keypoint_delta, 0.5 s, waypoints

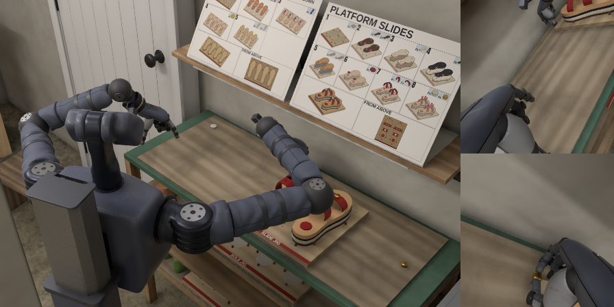R 191 1141 1484, 3 100 1, 88 -3 48, 4, tips 18 33 106, 18 59 108, 7 45 64, -10 41 58, -22 41 52. L -248 1071 1546, 0 100 0, -96 0 -29, 72, tips 15 12 123, 15 -105 123, 6 -43 74, -10 -41 66, -22 -39 60. Base. Camera 1991, -1 59 81, 100 1 0

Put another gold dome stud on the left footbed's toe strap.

R491438416512500502489499513t500503498i501496498m500500500r501500501l500500500 L500500500500500500500500500t500500500i500500500m500500499r500500500l501500500 B500500500
